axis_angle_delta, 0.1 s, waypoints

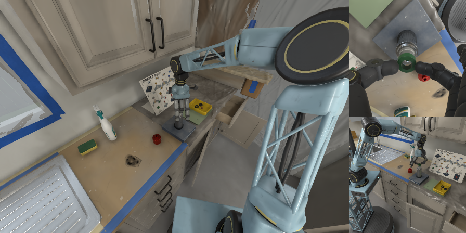R 626 288 1121, 0 0 -100, -95 -30 0, 26, tips 0 -27 158, 30 95 176, 0 22 160, -30 95 176. Base. Head 10 44. Camera 21 217 1640, 71 12 -70, 17 -99 0

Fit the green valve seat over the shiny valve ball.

position: 0.0 0.0 -1.2; rotation: 0.45 0.16 0.88 0.6; gripper: 1.1; thumb: 0.0 0.7 -0.2; index: 0.0 0.0 0.0; middle: 0.0 -0.9 -0.4; ring: 0.0 0.0 0.0
base: -0.1 0.0 0.0
